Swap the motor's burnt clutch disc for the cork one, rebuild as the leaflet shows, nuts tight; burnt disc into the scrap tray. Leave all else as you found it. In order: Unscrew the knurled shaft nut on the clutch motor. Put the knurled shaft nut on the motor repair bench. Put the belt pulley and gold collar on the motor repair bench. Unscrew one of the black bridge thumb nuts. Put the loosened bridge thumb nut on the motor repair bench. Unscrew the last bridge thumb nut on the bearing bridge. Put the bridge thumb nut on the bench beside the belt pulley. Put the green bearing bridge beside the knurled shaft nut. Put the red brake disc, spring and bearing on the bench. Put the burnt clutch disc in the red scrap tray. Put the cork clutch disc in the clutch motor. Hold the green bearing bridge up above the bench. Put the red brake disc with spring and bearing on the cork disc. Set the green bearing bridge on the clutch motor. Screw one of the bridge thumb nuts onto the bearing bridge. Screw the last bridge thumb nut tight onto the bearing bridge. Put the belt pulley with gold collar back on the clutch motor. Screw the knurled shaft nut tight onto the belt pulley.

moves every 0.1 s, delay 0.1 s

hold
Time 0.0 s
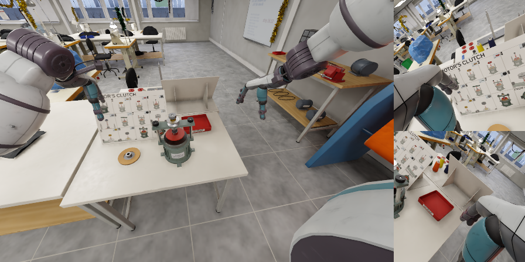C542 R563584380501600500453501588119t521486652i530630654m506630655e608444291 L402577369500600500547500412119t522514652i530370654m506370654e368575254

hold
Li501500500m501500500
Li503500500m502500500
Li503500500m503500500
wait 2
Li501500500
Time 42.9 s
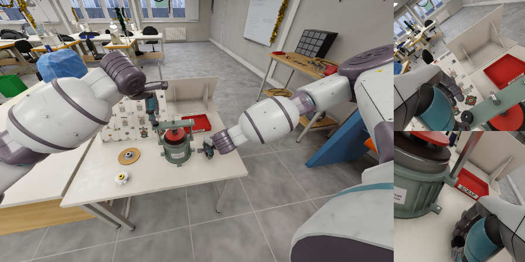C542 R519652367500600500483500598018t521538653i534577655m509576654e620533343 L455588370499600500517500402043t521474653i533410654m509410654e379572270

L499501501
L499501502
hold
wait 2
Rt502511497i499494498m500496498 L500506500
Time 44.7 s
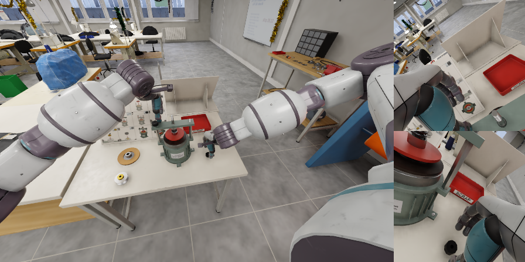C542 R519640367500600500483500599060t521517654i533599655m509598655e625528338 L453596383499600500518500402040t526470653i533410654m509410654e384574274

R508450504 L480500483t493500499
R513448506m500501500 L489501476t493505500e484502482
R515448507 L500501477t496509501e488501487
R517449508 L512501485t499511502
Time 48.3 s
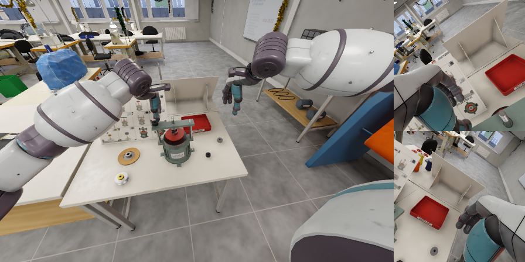C542 R540580378500600500483500598066t521514653i533601654m509601654e653531311 L451595382500600500518500402035t525466652i533410654m509410654e382574272

L489501477t493505501
R500499499 L500501477t495510502
L512501485t499511502e497501497
L519501495t501509501
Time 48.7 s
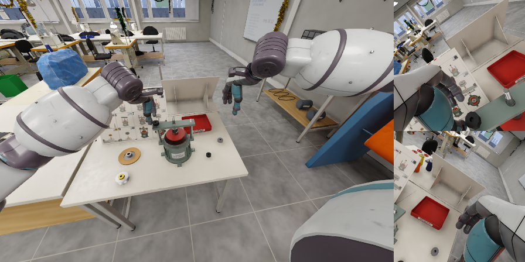C542 R540579378500600500483500598066t521514653i533601654m509601654e654531311 L449595375500600501517501402039t517470652i533410654m509410654e379575268

L521500506t503505501
L519501514t506502501
L511501519t509495500
L500501522t509488500
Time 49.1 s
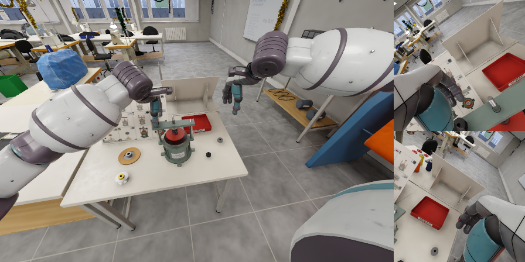C542 R540579378500600500483500598066t521514653i533601654m509601654e653530311 L457595378499600500517500401056t517487654i533410654m509410654e382575272

L488500517t504485499
L480500508t499485499
L477500494t496490499e485498486
L479501483t493496499
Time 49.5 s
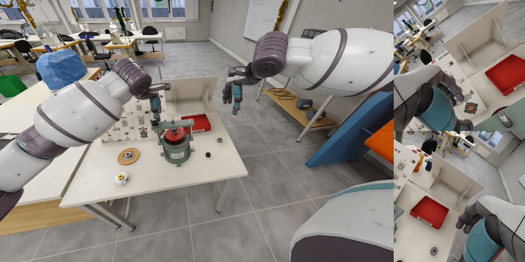C542 R540579378500600500483500598066t521514653i533601654m509601654e653530310 L452595383500600500518500402039t529469653i533410654m509410654e384574274

L487501477t491503500
L499502477t492510501
L511501484t496514502
L519501495t499514502
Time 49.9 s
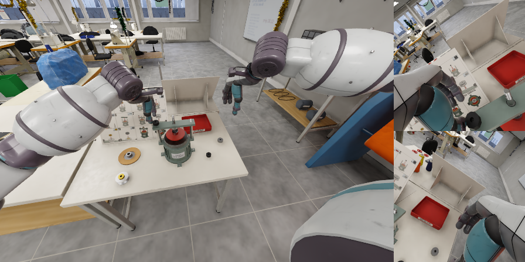C542 R540579378500600500483500598066t521514653i533601654m509601654e654531311 L450595375500600501518501402036t516467651i533410654m509410654e379575268

L522501506t503511502
L521501514t507506502
L512501519t510498501e513496515
L501501521t510490500e508495510
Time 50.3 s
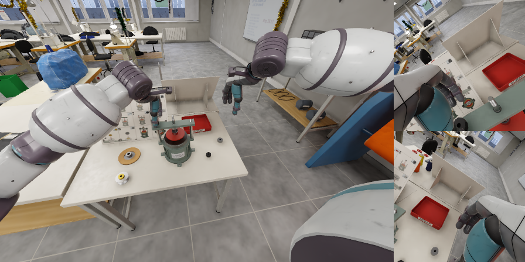C542 R540579378500600500483500599066t521514653i533601654m509601654e653530311 L457595379499600500517500401057t519488654i533410654m509410654e383574274

L488501517t505485500e500496502
L480501508t500484499e493498494
L477501494t496487499
L478501484t493492499
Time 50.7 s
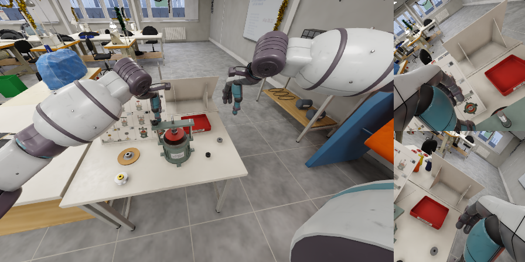C542 R540579378500600500483500598066t521514653i533601654m509601654e653530311 L452595382500600500518500402036t532467653i533410654m509410654e382573273

L486501477t491502500
L498502475t490510501
L513502476t493515502
L521501480t497514502
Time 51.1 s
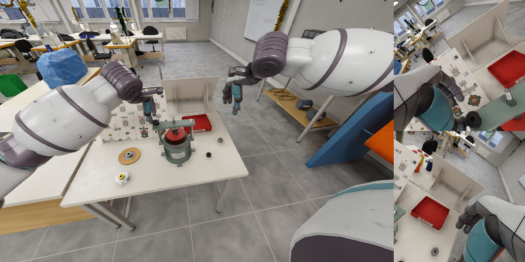C542 R540579378500600500483500598066t521514653i533601654m509601654e654531311 L451595373500600501518501402038t518469652i533410654m509410654e378575268

L517501488t500509501
L506501496t502503501
Lt503499500
hold
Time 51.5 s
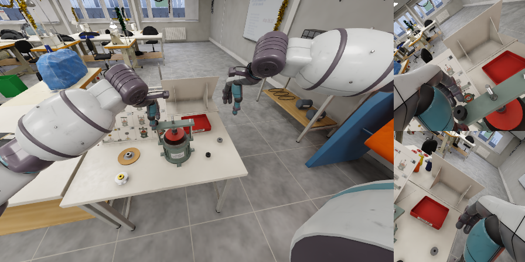C542 R540579378500600500483500598066t521514653i533601654m509601654e653530311 L454595370499600500517500402045t520476653i533410654m509410654e379576268

Lt502498500
hold
L501500500t501497500i500502500m500503500
L501500500t500494500i500506500m500507500
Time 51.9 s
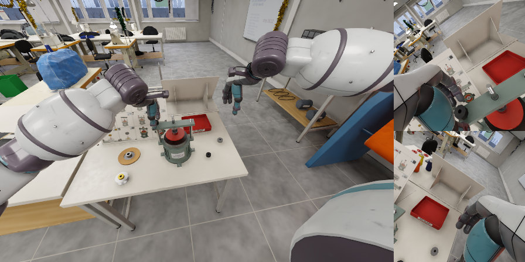C542 R540579378500600500483500598066t521514653i533601654m509601654e653530311 L454595370499600500517500402042t521473653i533411654m509411654e379576268

L501500500t500491500i500509500m500510500
Lt500489500i500511500m500511500
Lt500490500i500510500m500505500
Lt500501500i500504500
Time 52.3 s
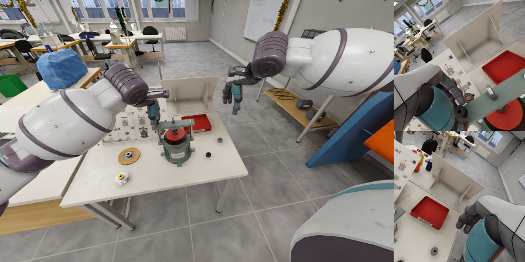C542 R540579378500600500483500598066t521514653i533601654m509601654e653530311 L455595370499600500517500402022t522464654i533422655m509421655e379576268

Lt500497499i500501500m500503499
Lt501488496i499504498m499507497
Lt502482495i499506498m499509497
hold
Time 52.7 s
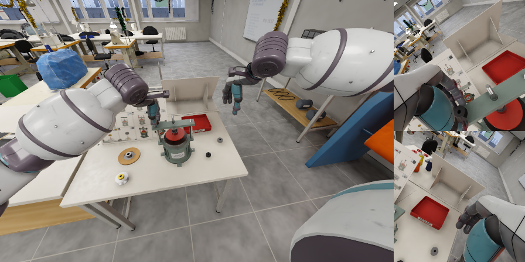C542 R540579378500600500483500598066t521514653i533601654m509601654e653530311 L455595370499600500517500402020t522463653i533423654m509422654e379576268

Li499507498m500509497
hold
R494500500 L500495500t501485496e498494501
R484499499 L500487500
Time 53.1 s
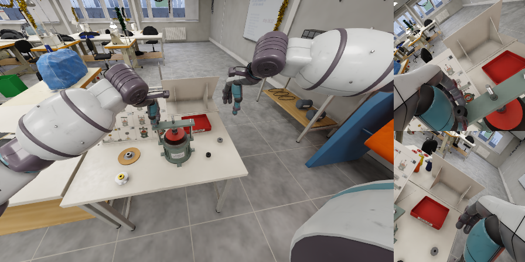C542 R539579378500600500483500599066t521514653i533601654m509601654e653530312 L455594370499600500517500402020t522463653i533423654m509422655e379575268

R471497498 L498481499t501484495
R459496497 L494482498t501485496
R451496497 L486490494
R449497497e456461533 L476502488
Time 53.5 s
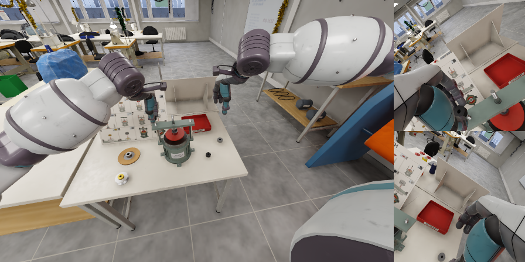C542 R526578377500600500483500598066t521514653i533601654m509601654e645520319 L453588370499600500517500402020t522463653i533423654m509422655e378572269

R448498497e452466532 L467513483
R448498496e451468529 L461520480500500499500
R448499496e449470526 L459525479
R448499497e448475524 L459527479
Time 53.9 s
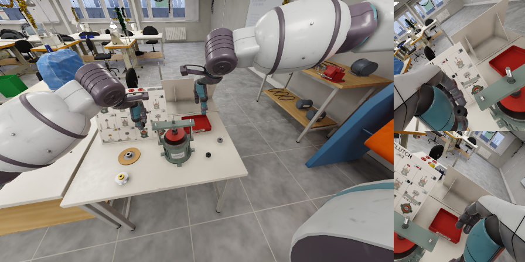C542 R502577376500600500483500599066t521514653i533601654m509601654e620501335 L437595361500600500517500402020t522463653i533423654m509422655e367576253

R449502497e447479522 L461529479
R450504497e447483520 L461529480
R455509497e453491518 L461530480
R463513497 L462531480
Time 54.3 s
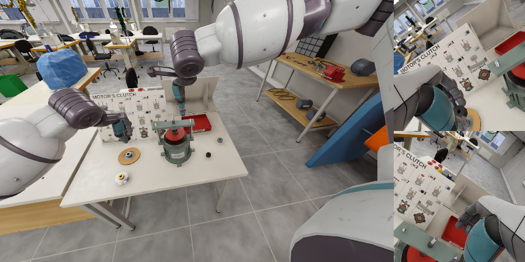C542 R481579374500600500483500599066t521514653i533601654m509601654e597494344 L420608352500600500517500402020t522463653i533423654m509422655e359580234

R476518498 L463532481
R490523500 L464532482e488503460
R499526500 L465534482e490501461
R502525500 L466535482
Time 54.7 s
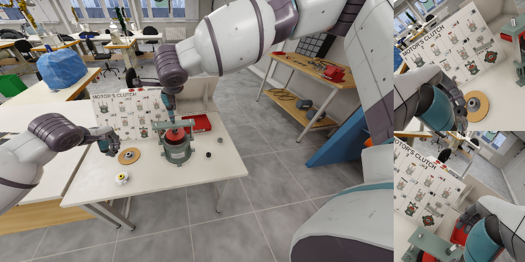C542 R474589374500600500483500599066t521514653i533601654m509601654e589496348 L405622344500600500517500402020t522463653i533423654m509422655e354582217

R500517500 L466537483t501484496m499510496
R500509500 L468540483
L472539486t501485496m500509496
L479537489t501483495i499508498m500510496
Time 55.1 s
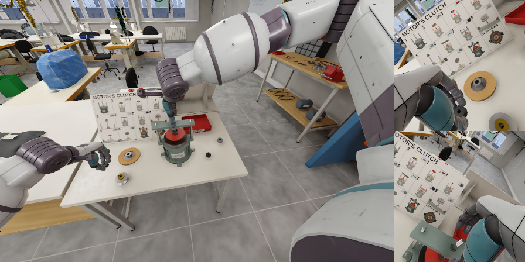C542 R474593374500600500483500598066t521514653i533601654m509601654e588498349 L391638338500600500517500401020t522463653i533423654m509422655e353585204

L488533493t501480494i499509497m500511495e501505489
L495527497t501482495i499508498m499510496
L498520500500500500500t501485496i499506498m499509497
L500517500
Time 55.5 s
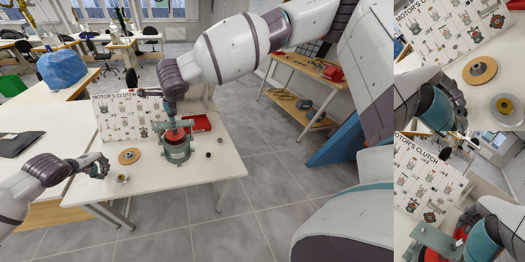C542 R474593374500600500483500598066t521514653i533601654m509601654e588498349 L388649336500600500517500402020t522463653i534424654m509422654e353587201

L500512500
hold
L500504499t501483495
Lt501481495i499507498m500510496
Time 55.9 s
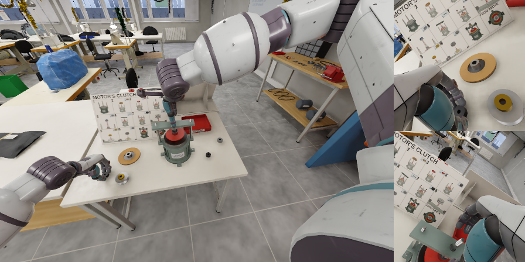C542 R474593374500600500483500598066t521514653i533601654m509601654e588498349 L388653336500600500517500401019t521463653i533424654m509422654e354589201

Lt501479493i499508497m500511495
Lt502478493i499509497m499512495
hold
R498501501
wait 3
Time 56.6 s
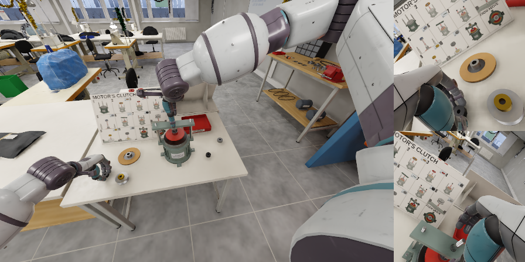C542 R474593374500600500483500598066t521514653i533601654m509601654e587498349 L388653336500600500517500402019t522463653i534424654m508422654e354589201

R500506500t501502500i500498500m500498500 L500502500t501483495i499506498m500509497
R501512500t501506500i500495500m500495500 Lt500494499i499502500m500503499
R501516500t500509500i500492500m500492500 Lt500501500i500499500m499500500
R500516500t500511500i500490500m500490500 Lm500499500
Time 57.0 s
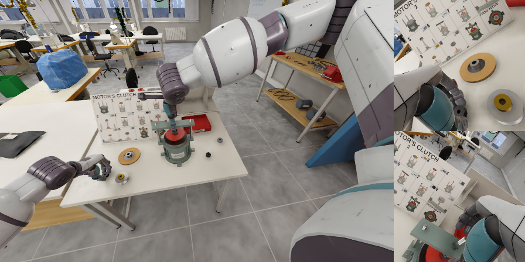C542 R474598374500600500483500598057t522519653i533597654m509596654e587499350 L388653336501600500517500402021t521464653i534423654m508422654e354589201

R500513500t500511500i500489500m500489500 Li500499500
R500509500t500510500i500489500m500489500 Lt500501500i500499500m500499500
Rt500501500i500499500m500499500 Lt500503500i500497500m500497500
Rt501507498i500499499m500498499 L499498500t500507500i500493500m500492500
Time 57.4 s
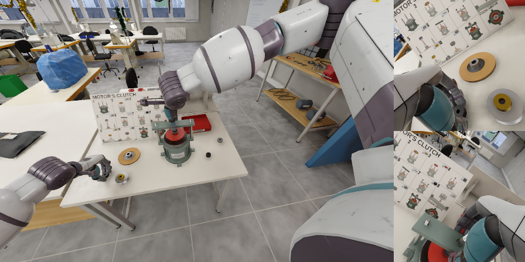C542 R474601374500600500483500598039t521527654i533587655m509587655e586501351 L388653336501600500517500402025t521466653i534421654m508420654e354589201

Rt501516496i499495498m500494497 L499489500t500509500i500491501m501491500
Rt502521495i499491498m500491497 L500478500t500506500m501494500
L500470501499503497500t500502500
Rt502521495i499488498m499488497 L501468502497507494500t500499500
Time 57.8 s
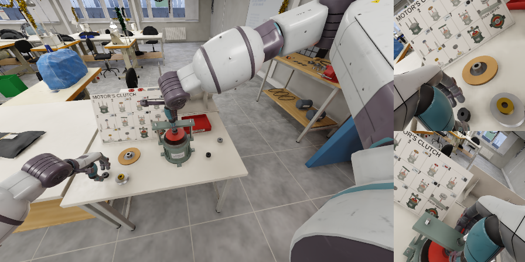C542 R474602374500600500483500598037t522530653i533587654m509587654e586501351 L388645336502600499516499401041t521473653i534413655m509411654e353586201

L501468504496511490500i500499500
Rt502521495 L503469505495513488500e494482512
Rt502522494 L504469507495513487500
L506469509494513487500
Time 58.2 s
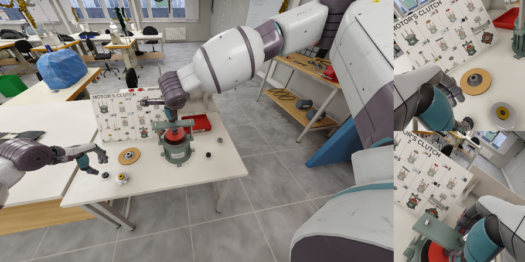C542 R474601374500600500483500598036t522530653i533586654m509586654e586501351 L389632337516598492498492400040t521472653i534412655m509411654e351579205

L508469510494514487500
L509469511495514487500
L509471511495514487500
L509471511494514487500
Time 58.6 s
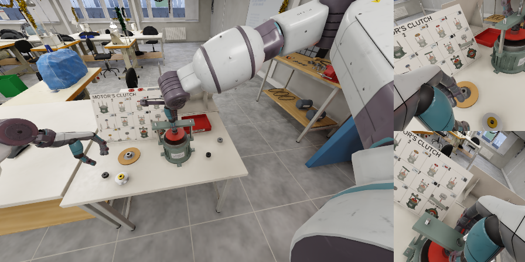C542 R474601374500600500483500598036t522530653i533586654m509587654e586501351 L393619341530593480476487404040t521472653i534412655m509411654e352577216

L510472511494514487500
L511471512494513487500
L512472512494514487500e512494538
L512473513495514488500
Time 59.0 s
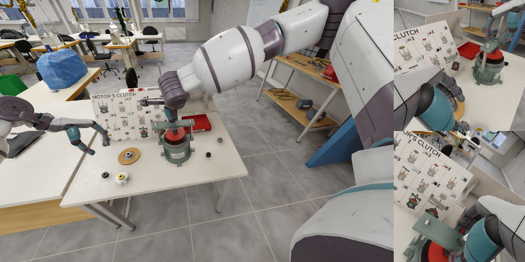C542 R474601374500600500483500598036t522530653i533586654m509586654e586501351 L398608344541585467457486411040t521472653i534412655m509411654e355577227

L512473513495514488500
L513474512494514488500
L513473513494513488500
L513474513494513488500
